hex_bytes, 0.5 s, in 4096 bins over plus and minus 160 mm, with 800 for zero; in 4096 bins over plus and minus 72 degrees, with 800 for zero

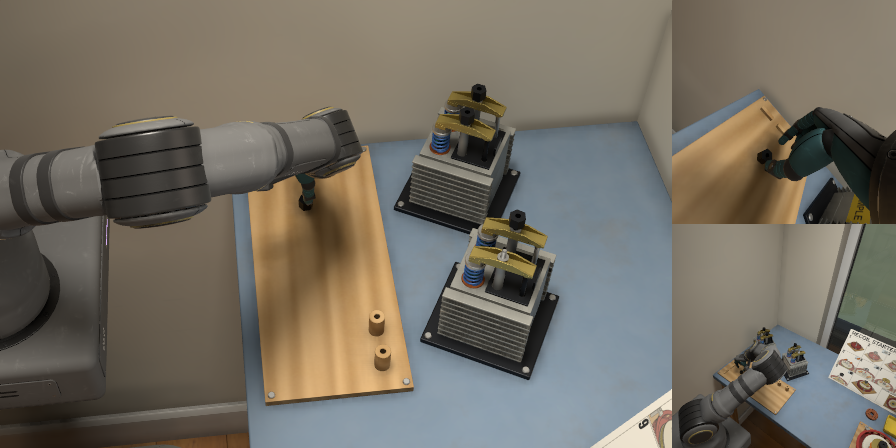R -39 1025 924, 0 100 1, -18 0 98, 16, tips 13 19 104, 13 59 105, 5 37 62. Base. Camera 1071, 0 77 64, 100 0 0

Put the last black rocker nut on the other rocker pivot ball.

80A81494B8018007F1CD5800800800800800800800800800800800800
